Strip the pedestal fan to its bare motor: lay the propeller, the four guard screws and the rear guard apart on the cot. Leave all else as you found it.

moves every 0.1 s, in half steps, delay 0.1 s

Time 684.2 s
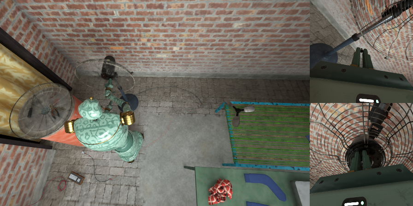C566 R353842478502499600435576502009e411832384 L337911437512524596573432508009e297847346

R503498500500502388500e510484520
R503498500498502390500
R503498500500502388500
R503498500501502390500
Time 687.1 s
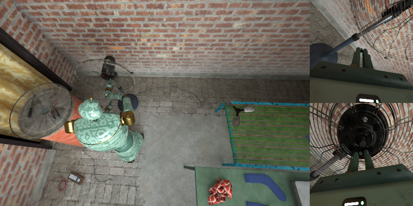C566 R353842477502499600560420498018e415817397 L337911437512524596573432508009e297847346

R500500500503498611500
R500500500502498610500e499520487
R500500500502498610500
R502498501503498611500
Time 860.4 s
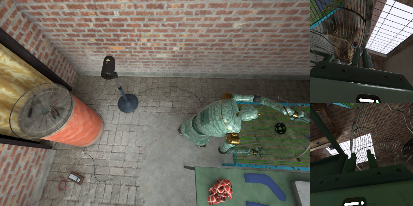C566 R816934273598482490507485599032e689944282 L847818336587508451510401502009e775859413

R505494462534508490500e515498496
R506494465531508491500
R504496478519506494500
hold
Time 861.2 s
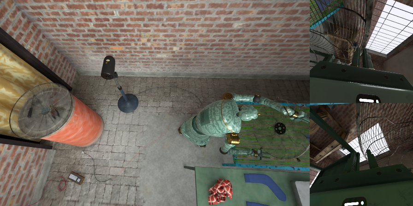C566 R817934265596479479511460591032e692944282 L847818335587508451510400502009e775859413

hold
hold
R497494500
L494490501
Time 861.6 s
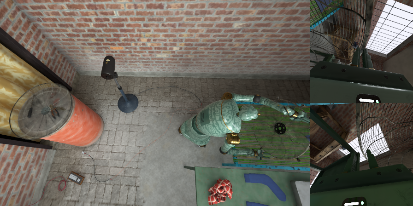C566 R817934265596479479511460591032e692944282 L847818336587508451510401502009e775859413

L494492501
R497496500
hold
hold
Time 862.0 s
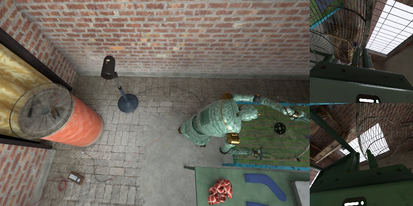C566 R817934265596479479511460591032e692944282 L846818336587508451510401502009e775859413

R517496500501500498500
R538494503502500497500
R542492501
R535490496
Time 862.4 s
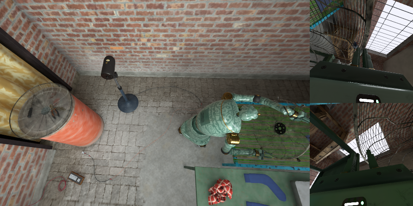C566 R824933265595478479510459591032e699943281 L847818336587508451510401502009e775859413

R529490494
R526492494
R521492495
R515492496
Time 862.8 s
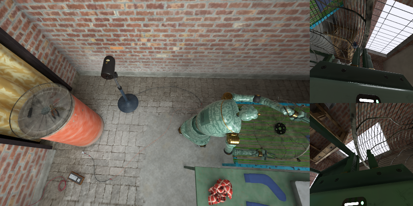C566 R830932263595478479510459591032e705941280 L847818336587508451510401502009e775859413

R507494498
hold
hold
hold
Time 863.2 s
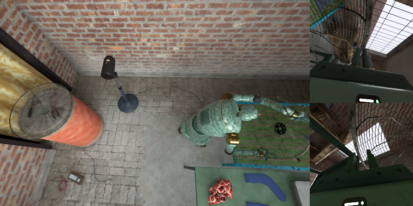C566 R831931263595478479510459591032e706941280 L846818335587508451510401502009e775859413

hold
hold
R499496502500500500468
hold
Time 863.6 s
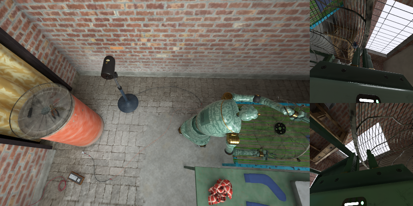C566 R831931263595478479510459591023e706941280 L846818335587508451510400502009e775859413

hold
R498494499500500500500
hold
hold
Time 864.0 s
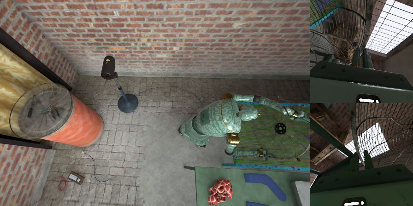C566 R831931263595478480509459591016e706941279 L847818336587507451509400502009e775859414

hold
hold
hold
R501496498 L494494501
R504492498498502499500 L495494504500500497500
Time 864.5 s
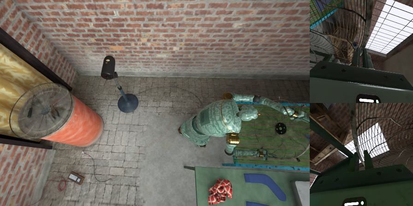C566 R831931263595478480509459591016e706941278 L846818336587507451509400502009e775859414

R506490495497502498500 L495494506498500496500
R510486493497502498500 L495494511495500496500
R515482493495502496500 L492494514494500495500
R520478490494502495500 L493494517493500493500
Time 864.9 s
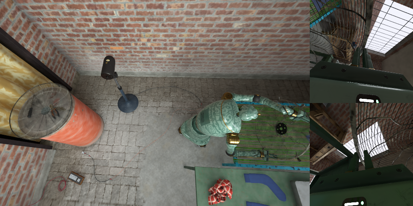C566 R834929262595474481508461592016e709939275 L846818338587503451507400505009e775861416

R523476489492502494500 L493496520493500493500
R525472486490502493500 L494496522490500493500
R527470487490502493500 L492496524490500493500
R527468487490502493500 L492498524490500490500
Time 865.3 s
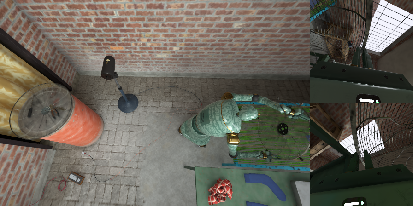C566 R838925259593469483506467594016e714935271 L846818342587497451502401511009e776865419

R525468489490502493500 L492498524490500490500
R523470489490502493500 L492500524490500493500
R521472491490502493500 L492500521490500493500
R519474491492502494500 L493500517493502493500
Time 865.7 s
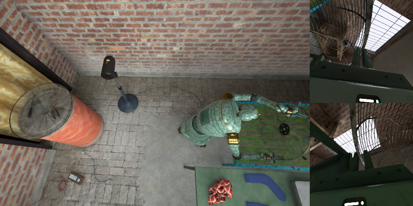C566 R844920257592463486504474596016e721930267 L845819348587488452497402519009e776871424

R516478495494504495500 L492498514495502494500
R510482497495504496500 L495498511495502496500
R507486498 L494498505497500498500
L493496502498500496500
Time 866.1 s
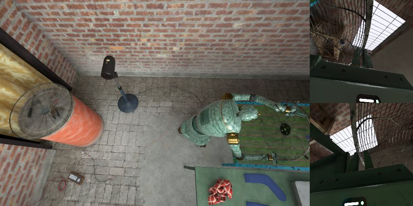C566 R847916256591459488503478598016e726926265 L845819351586483453494403523009e775876427

R501492498 L494496501
hold
R500494500501502498500
hold
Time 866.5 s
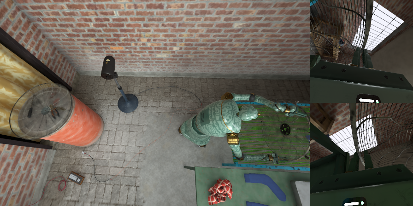C566 R848916255590459489503479598016e726926265 L845820351586482453493403523009e775877427

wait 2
R499498502 L496498499
R499502502 L496502499
hold
R499502502500504500500 L498504499
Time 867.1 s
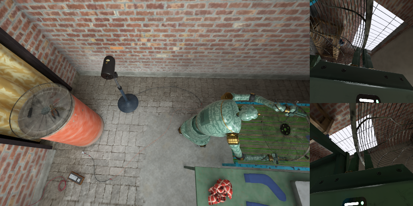C566 R847916255590458489503479598016e727925265 L844820351586482453492403523009e775877427

hold
hold
R499502502 L496502499
R497500500 L490502500
R492500501500502497500 L477502501500502497500
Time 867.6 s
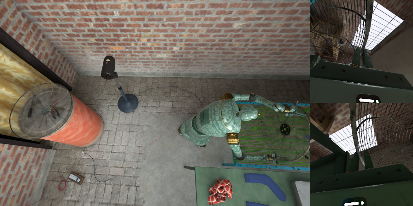C566 R847916255590458488503479598016e726925265 L844820351586481453492403523009e775877427

R483498503501502496500 L463502503499502494500
R475500504501502491500 L443504503500500490500
R468500504501502488500 L424506502499500487500
R463502503501502486500 L410510501501502486500
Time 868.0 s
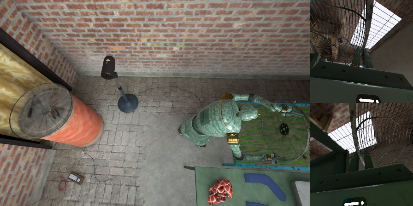C566 R843916256587453489501479598016e723927264 L834820352585476453486404524009e774884429

R458504504500502483500 L400514501500502483500
R455504504500502483500 L394516502499502482500
R456506505500502483500 L394520502499502482500
R461506506500502483500 L406520503500502483500e484542505
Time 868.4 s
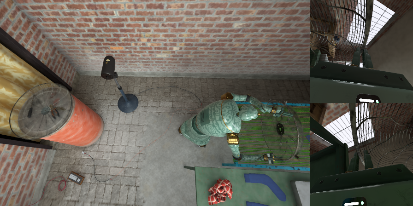C566 R834917256581442489499479598016e720929265 L813824353581466453475406524009e771895430

R465506504501502486500 L419518503499502484500e485534504
R473504503500502490500 L434514502499500487500e487528501
R480502503500502493500 L451512499500500490500e491522499
R487502501 L471506499e494512501
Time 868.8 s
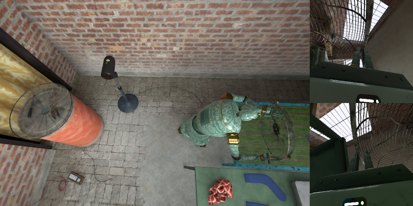C566 R828919256575434490496480598016e718930265 L798829354578458453465409524009e768901431

R493500502501504498500 L486502499500502497500e496506502
L493498500e499502502
R499498502 L496498499e502500501
Le502498501
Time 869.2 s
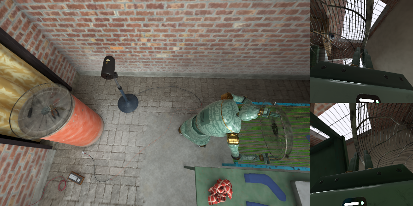C566 R827919256574433489496480598016e718931266 L795830354577456453464410525009e768902431

hold
hold
L496500499499500502521
hold
hold
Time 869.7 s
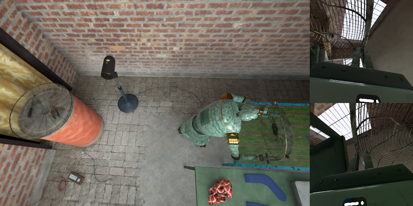C566 R827919257573433490496481598016e718931266 L795830354577457453465410525030e768902430

hold
hold
hold
hold
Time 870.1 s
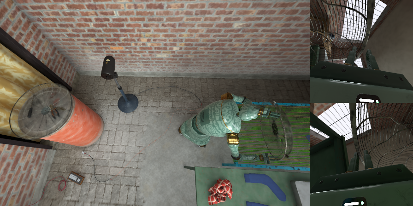C566 R826919257573433489496481598016e718931266 L795830354577457453465410525030e768902430

hold
hold
hold
L502502501
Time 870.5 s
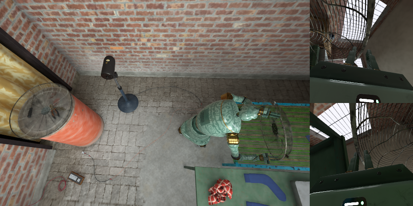C566 R826919257573433489496481598016e718931266 L795830354577457453465410525030e768902430

hold
hold
hold
L483508507
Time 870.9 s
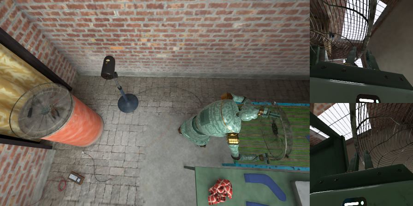C566 R826919257573433489496481598016e718931266 L795830354577457453465410525030e767903431

L467518515500502500500
L469524519500512500500
L481528519499522502500
L494532515498530503500
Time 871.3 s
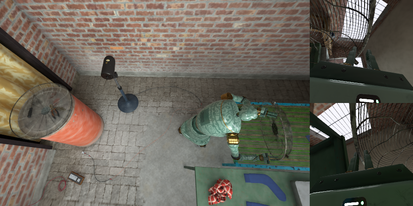C566 R826919257573433489496481598016e718931266 L790835357574457449466410527030e764907439

L501534516498536503500
L505536516498538503500
L506536519498538503500
L505538524496538502500
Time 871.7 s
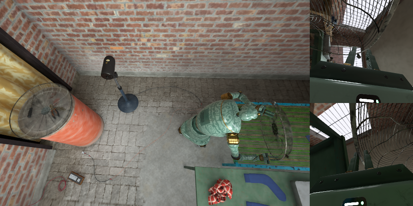C566 R826919257573433489496481598016e718931266 L790843360560458432477410536030e755907458

L506540529495538504500
L508544540489530509500
L508550553481520516500
L515556565478514521500
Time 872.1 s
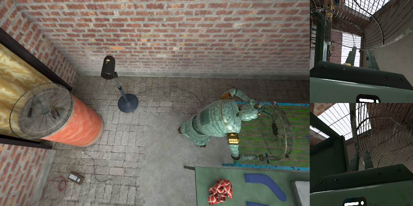C566 R826919257573433489496481598016e718931266 L792852367544456422491411545030e742913470

L520558574474510523500
L524560579472508524500
L523562581472508524500
L523562581472508524500
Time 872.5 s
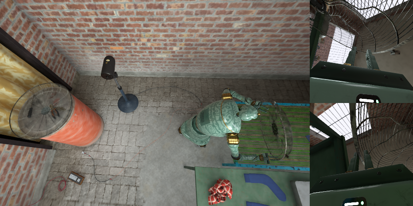C566 R826919257573433489496481598016e718931266 L797865383546450427510421560030e724923472

L522564582472506524500
L522564582472506524500
L524564582472508524500
L529562583472508524500
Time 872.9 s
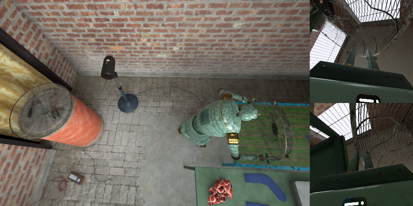C566 R826919257573433489496481598016e718931266 L802880401552446434528437573030e712925474

L534560582472506524500
L546558580474506526500
L552550575475506524500
L535530547484504515500
